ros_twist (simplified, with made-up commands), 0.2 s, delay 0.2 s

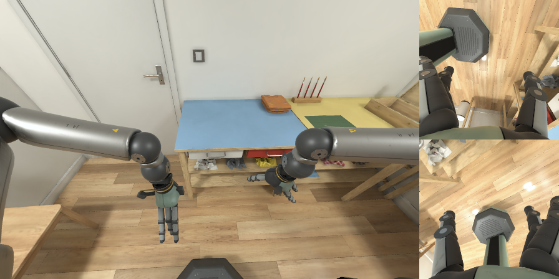R 420 -254 869, 24 -1 -97, -39 -91 -9, 126, tips 0 -76 145, 23 102 129, 0 74 146, -23 99 132. L 343 121 856, -11 -8 -99, 99 -1 -11, 126, tips 0 76 144, 23 -100 131, 0 -74 147, -23 -102 129. Base. Camera 137 -3 1410, 73 -2 -69, -3 -100 0

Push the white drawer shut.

right_twist: {linear: {x: -0.003, y: -0.002, z: 0.002}, angular: {x: 0.00, y: 0.00, z: 0.00}}
right_gripper: {position: 0.126}
right_thumb: {thumb_x: 0.000, thumb_y: 0.000, thumb_z: 0.000}
right_index: {index_x: 0.000, index_y: 0.000, index_z: 0.000}
right_middle: {middle_x: 0.000, middle_y: 0.000, middle_z: 0.000}
right_ring: {ring_x: 0.000, ring_y: 0.000, ring_z: 0.000}
left_twist: {linear: {x: 0.000, y: 0.000, z: 0.000}, angular: {x: 0.00, y: 0.00, z: 0.00}}
left_gripper: {position: 0.126}
left_thumb: {thumb_x: 0.000, thumb_y: 0.000, thumb_z: 0.000}
left_index: {index_x: 0.000, index_y: 0.000, index_z: 0.000}
left_middle: {middle_x: 0.000, middle_y: 0.000, middle_z: 0.000}
left_ring: {ring_x: 0.000, ring_y: 0.000, ring_z: 0.000}
cmd_vel: {linear: {x: 0.000, y: 0.000}, angular: {z: 0.00}}
